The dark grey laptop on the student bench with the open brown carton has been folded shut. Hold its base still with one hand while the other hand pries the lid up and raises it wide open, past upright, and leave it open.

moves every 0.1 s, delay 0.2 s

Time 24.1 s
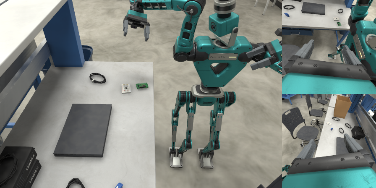C541 R495609477500541409407467485094e561580496 L623629455420558515520501598094e710657450

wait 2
R499502502501501499500
R497504504503503497500
R494507506505506495500
R493510509507508493500e494503489
R492512513509510492500e492505486
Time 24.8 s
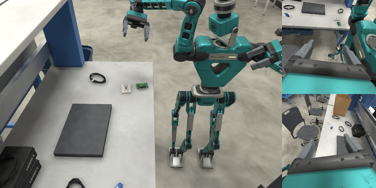C541 R493611478498545411405472488094e560580495 L623629455420558515520501598094e710657450

R491513516511512490500e491506485
R490514519513515489500e490507483
R491515523514519488500e489509480
R492516528516522486500e486511478
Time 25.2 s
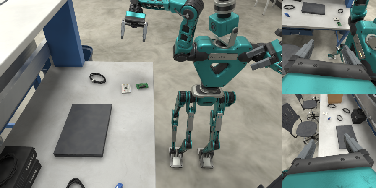C541 R489617486490560421401487504094e556583488 L623629455420558515520501598094e710657450

R494516533519525484500e483513476
R497517537521529482500e481516475
R501517540524533480500
R506516542527535477500
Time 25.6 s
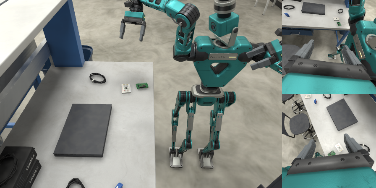C541 R487624500481583447409505541094e549589478 L623629455420558515520501598094e710657450

R511512543529538476500
R516506543531540476500e470527480
R520498542534542478500e470527484
R524488540538545480500e468531486
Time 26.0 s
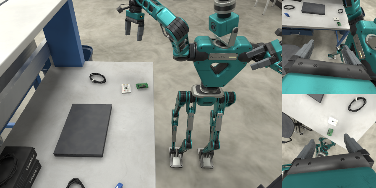C541 R492629519498600496450502586094e536600467 L623629455420558515520501598094e710657450

R526477535542546483500e466534489
R528465527546547486500e466536493
R529454516551547489500e466537497
R527446502555546492500e466539501
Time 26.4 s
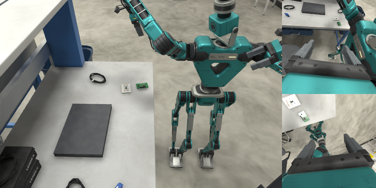C541 R501621533532586539504457590094e526610463 L623629455420558515520501598094e710657450

R524441487560544495500e466540505
R519438470564542496500e467539510
R514439452567540495500e469536515
R513443433569539495500e469535521
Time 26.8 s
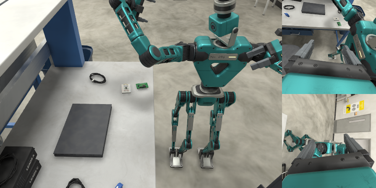C541 R514593529580528554537407493094e507631465 L623629455420558515520501598094e710656450

R516453415565539495500e470531526
R520471407553538498500e473524530
R521490408539534502500e479517528
R516507410531531505500e483514527
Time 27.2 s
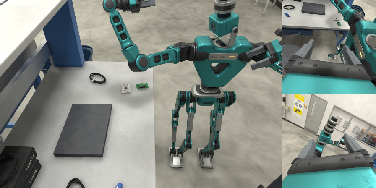C541 R521573494600492504501459409094e495644475 L623629455420558515520501598094e710657450

R508523412528531507500e485511526
R497537415526530508500e486510528
R488549420525529509500e487508529
R479560427525528510500e489506528
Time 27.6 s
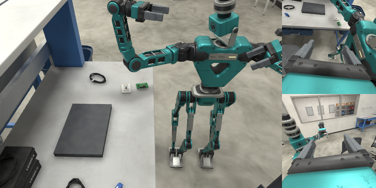C541 R525583455591510459459500409094e488649487 L623629455420558515520501598094e710657450

R471567436525528511500e492505525
R465572447524527510500e493503524
R460575458523527509500e493504523
R454576467523527509500e496502521
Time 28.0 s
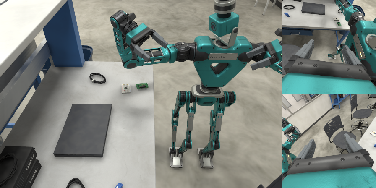C541 R513612426564544436424521439094e484651498 L623629455420558515520501598094e710657450

R446576476524530508500e496500518
R438573485523534506500e497500515
R435566492520535505500e498501512
R437556499516535504500
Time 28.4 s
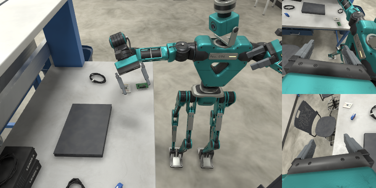C541 R493642415532570436405526481094e482652504 L623629455420558515520501598094e710656450

R442546505513533505500
R446538509510531505500
R451532512507528505500
R457526513506524506500
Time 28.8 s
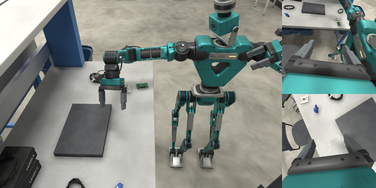C541 R463668416492586449411517542094e482652509 L623629455420558515520501598094e710656450

R463521514505521506500
R468517513504518505500
R473513513503515505500
R479511511502512505500
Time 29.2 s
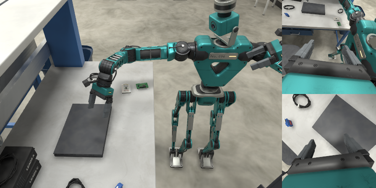C541 R448677421472588461427507568094e482653510 L623629455420558515520501598094e710656450

R484508509501509504500
R490504506501506502500
R495502503501503501500
R498501500
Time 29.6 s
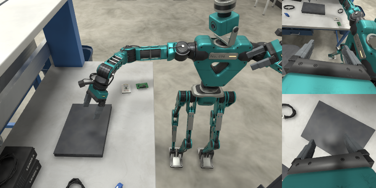C541 R438682426461587470440501580094e482653511 L623629455420558515520501598094e710656450

hold
hold
R501502500 L497503500
R501514500 L484516499500499502500
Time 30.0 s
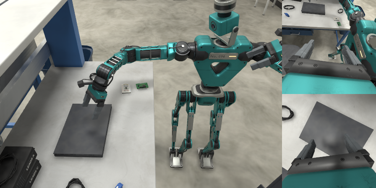C541 R438682426460587470440500580094e482653510 L623629455420558515520501598094e710656450

R500527500 L470531499501498505496
R499530500 L463537499501498506500
R500526500 L463538499501498506496
R500518500 L463538499501498506500
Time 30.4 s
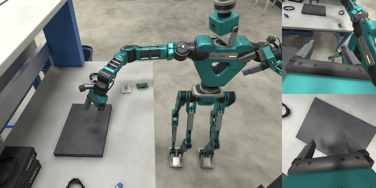C541 R438692426460587470440500580094e481653512 L612640455417554514518502598090e707665450

R500510500 L466535498500498505500
R500504500 L479521499500499503500
L494507500
hold
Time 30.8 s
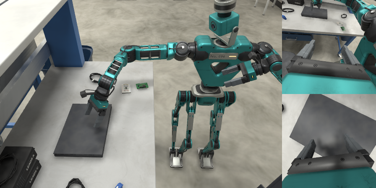C541 R438697426460587470440500580094e481653513 L598654454413548513516502599088e702675450

hold
R501511496 L484515498500499503497
R501521493 L468531497501498505496
R500525495 L462537497501498505500
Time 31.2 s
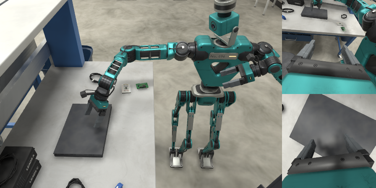C541 R438697426460587470440500580094e481653513 L597655454412547512515502599088e702676450

R501522499 L463536498501497506500
R505513500 L464536499501497506500
R510512500 L463538497501498505495
R521513500 L462537496500498505500
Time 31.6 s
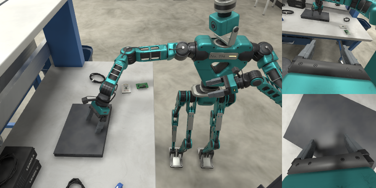C541 R438705424458586469441500580094e482655511 L579673453408538510511501599084e692691454

R533513499 L463537497500498506500
R545513498 L463537497501498506500
R551513498 L462537496501497505496
R554513498 L462537496501497505500
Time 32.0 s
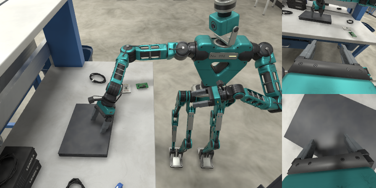C541 R449705424457585469441500581094e481653514 L563689452405529508509502600079e681703459

R554513498 L463537497501498506500
R554513498 L463538497501498506500
R554513498 L464537496501497505496
R555513498 L467534496501497505500
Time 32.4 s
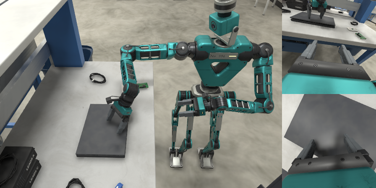C541 R470705424457585469442500581093e481654513 L546705451402521505505501600075e669710466

R555513498 L471530497501498504500
R554513499 L480521497500499502500
R552513499 L489512498500499502500
R545513499e506513479 L495506498
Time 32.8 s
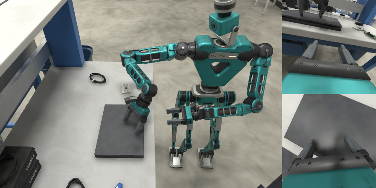C541 R489705423457585469442500581093e482658508 L534717450401515503503500600071e660712469

R536513499e505511484
R521513499
R510513500
hold
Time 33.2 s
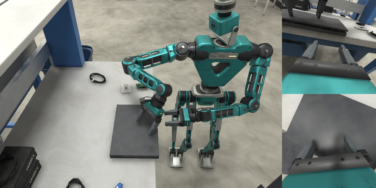C541 R505705423457585469442500581093e485665498 L533718450401513502502500600071e657712471

hold
hold
hold
L499501498
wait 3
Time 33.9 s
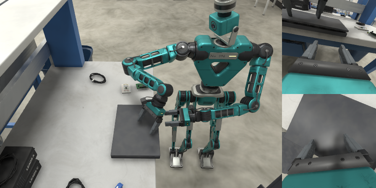C541 R505705423458585469442500581093e485665498 L533719449401514502502500600071e657712471

R508497501501506499500 L495501500
R513484501500514501500 L490502500
R519484494499518504500e517513462 L489501500500499500500
R528496488499518504500e521503454 L490500501
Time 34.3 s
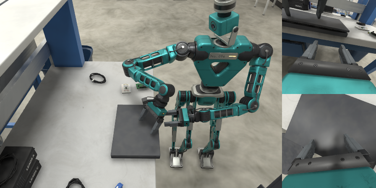C541 R507704423456586473447499585094e486666496 L531719449401514502502500600071e656712471

R530504485499517504500e520483455 L491501500
R528504486499516504500e520472459 L491501500
R528503487498516504500e525471460 L491500501
R530504487498517504500e530473461 L490500501
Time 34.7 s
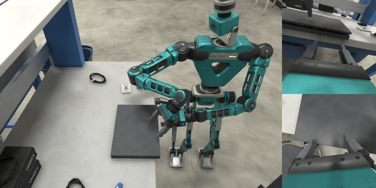C541 R520702417444582487475498597094e496662473 L526719449401514501501500600071e650711472

R522515490499516503500e527481470 L490500500
R506530497499513503500e517490483 L490500500
R494528501499507501500e505493495 L492498500
R489512501500502500500e497494502 L496495499
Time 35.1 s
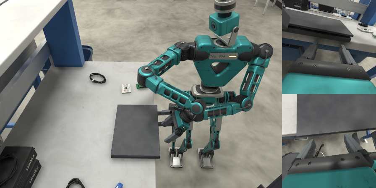C541 R529709413437578499499500600094e508653460 L521719450401513501501500600071e646710472

R491501501e495496504 L500495500
R496500500
L500500500
L500500500
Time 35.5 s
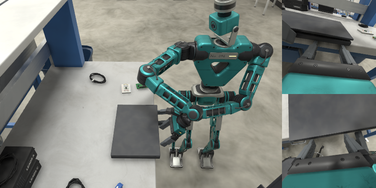C541 R525712413437578501501500600094e507652461 L521717450401514501501500600071e645709472

hold
hold
hold
L501500501
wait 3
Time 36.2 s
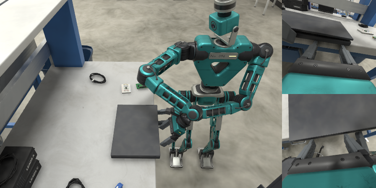C541 R525712413437578501500500600094e507652461 L521717450401514501501500600071e645709472

R498498500
R496496500e499493502 L500499500
R497494500e498489502
R498491500e500488501
R498485500e500485501
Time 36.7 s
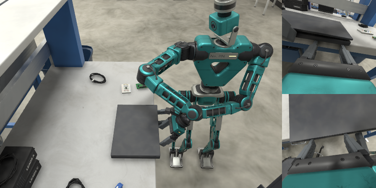C541 R524711413437578500500500600094e506649461 L521717450401514501501500600071e646709471

R497480500e500482502
R496478500e500479503 L500499501500499500500
R496480500e501479503
R497486500 L500500500500500500500
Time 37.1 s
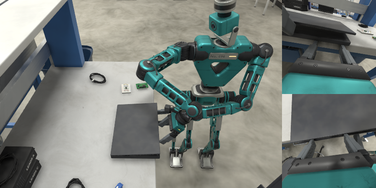C541 R524705413438578500501500600094e506642462 L521717450401514501501500600071e646709471

R498494500
hold
hold
R499502500 L509503500
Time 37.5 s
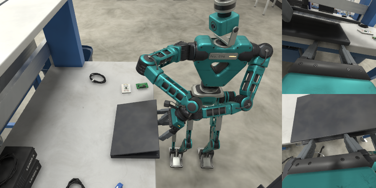C541 R523700413438578500501500600094e506639463 L521717450401514501501500600071e646709471

R500506500 L517502500
R499508500 L513482499e515498491
R497506500500500500500 L502460500500500499500e503490487
R497504500 L486464500500500494500e484486490
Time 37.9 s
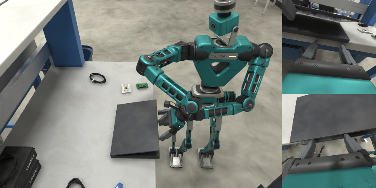C541 R523702413437578501501500600094e506640462 L525717450401514500500500600071e651710469

R498502500 L475482500500500490500
R498500500 L480500500500500492500
R498494500 L491510500
R495477500 L498509500
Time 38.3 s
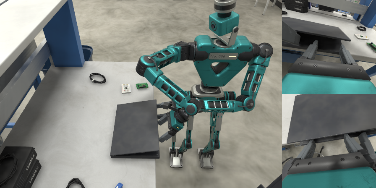C541 R522703413437578501501500600094e506640463 L519704450403523501501500600071e642703466

R489460500500500501500e496478510
R481450500500500502500e495472514 L500507500
R475449500500500502500e492476518
R470452500500500502500e490483519
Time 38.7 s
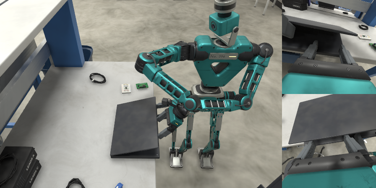C541 R518691413437577500501500600094e504632467 L517706450403523501501500600071e642703467

R465455500500500502500e489487520
R461461500500500502500
R458466500500500503500
R455471500
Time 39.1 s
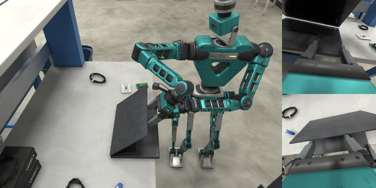C541 R504671414435576500501500600094e499627476 L517706450403523501501500600071e642703467

R452477501500500502500
R449483501500500502500
R448489500500500503500
R447495500
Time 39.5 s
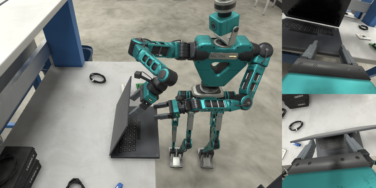C541 R484659414433575501501500600094e495627483 L517706450403523501501500600071e642703467

R446501500500500502500
R446507500500500503500
R448513500
R451519500500500502500
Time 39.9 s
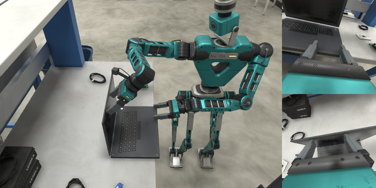C541 R461657414431573501501500600094e492630486 L517706450403523501501500600071e642703467

R456522500
R474515500
R492506500
hold
